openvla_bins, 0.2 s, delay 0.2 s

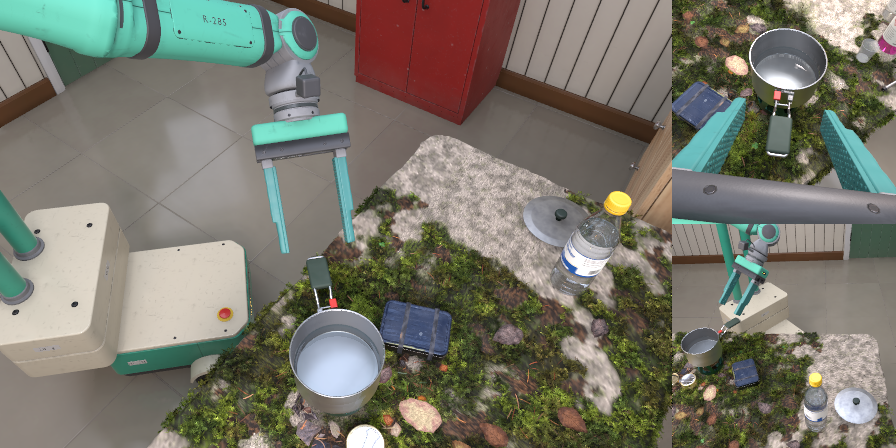R -27 21 719, 16 99 6, -98 16 -13, 80. Camera 1558, 0 -63 -77

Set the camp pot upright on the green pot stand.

128 128 128 128 128 128 160
